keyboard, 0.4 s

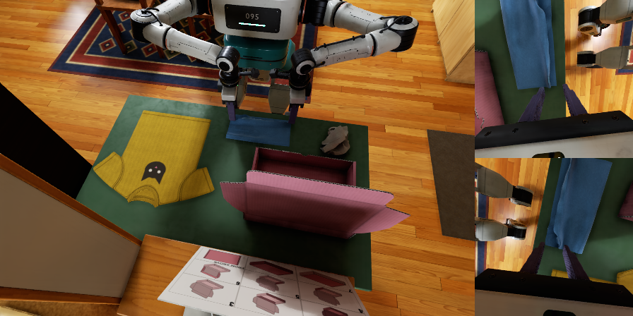R -58 850 682, 0 100 0, -11 0 -99, 48. L 169 851 659, 0 100 0, 11 0 99, 48. Base. Camera 903, -4 87 49, 100 5 0

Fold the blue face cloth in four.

R> a5 r24 s3 L> d6 r24 s6 z3
